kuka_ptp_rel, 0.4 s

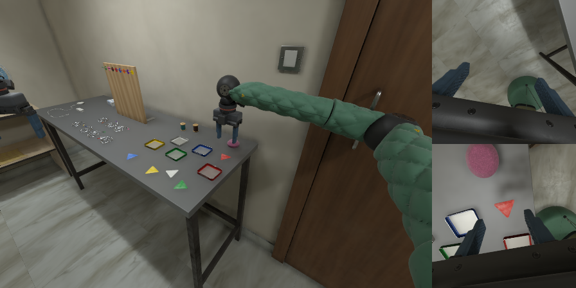R joints 91 41 -81 99 -89 99 -77, 804 -172 94, 0 0 -100, -71 -70 0, 66. L joints 82 65 -57 101 91 -115 35, 723 493 204, 0 0 -100, 0 -100 0, 110. Torso joints 471. Camera 151 -13 455, 85 -15 -50, -17 -99 0

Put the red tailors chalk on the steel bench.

R: PTP_REL {A1 0.10, A2 0.00, A3 0.09, A4 0.01, A5 0.10, A6 0.14, A7 0.02}
